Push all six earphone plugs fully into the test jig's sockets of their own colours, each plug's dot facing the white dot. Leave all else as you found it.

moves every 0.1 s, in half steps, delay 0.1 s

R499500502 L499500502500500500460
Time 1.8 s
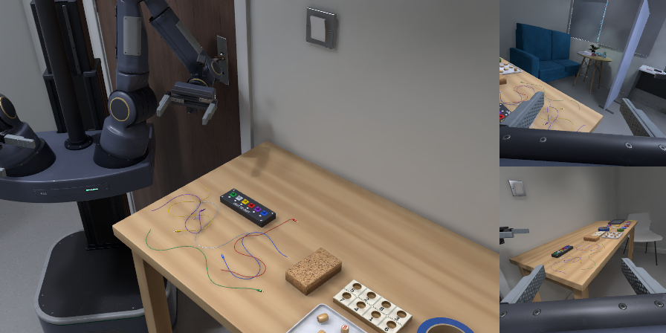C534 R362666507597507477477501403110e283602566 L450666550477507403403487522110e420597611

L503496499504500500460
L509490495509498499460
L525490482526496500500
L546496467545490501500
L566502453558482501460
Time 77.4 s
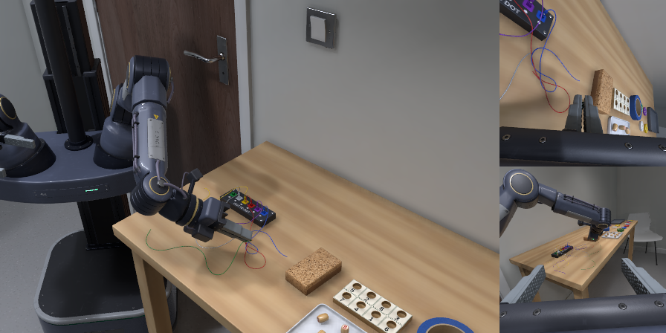C534 R362666507597507477477501403110e283602567 L492696469581558508556426462003e437630536

L490492546447442498500
L490490546448442496500
L490492546448440496500
L490492548448440496500
L490494548448440494500e509482521
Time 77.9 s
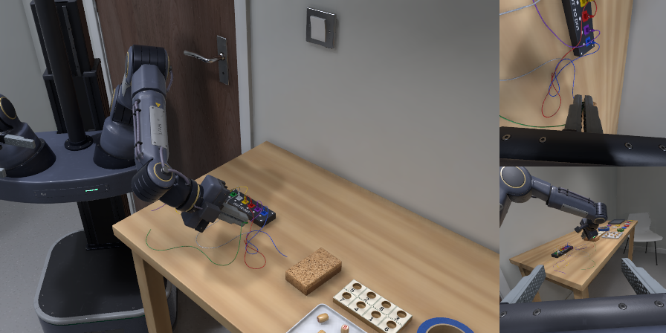C534 R362666507597507477477501403110e283602567 L490693481575563520556423531003e436625540

L490492548451440493500
L490494548450438495500
L490494552450436495500
L490496552453438494500
L489498554455434495500
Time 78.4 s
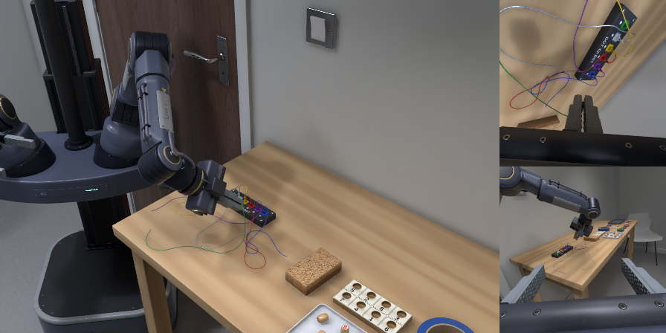C534 R362666507597507477477501403110e283602566 L487692493565571529520448583003e437619547

L487498555454432497500
L488500558456432497500
L486502561458432498500
L487508566461430501500
L486512568464434503500
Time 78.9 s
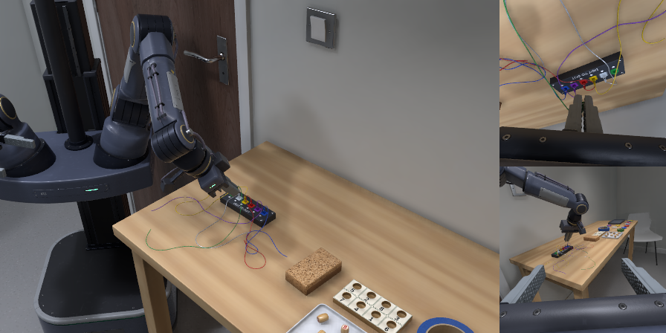C534 R362666507597507478477501403110e283602566 L484693507549581533464484592003e438612557

L485526569473446504500
L486536563483466504500
L491534544492482503500
L496522520
hold
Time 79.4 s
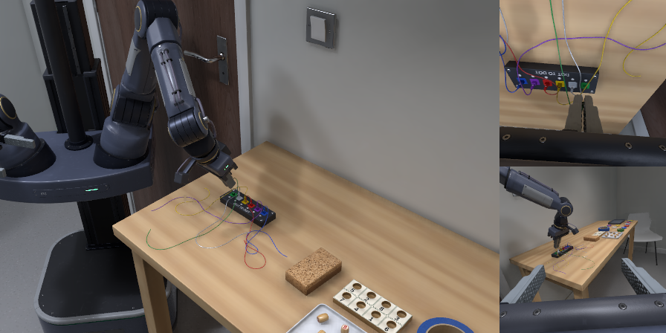C534 R362666507597507477477501403110e283602566 L481699522534589532431500572003e440607568

hold
hold
L499506502
L499514502
L499518502
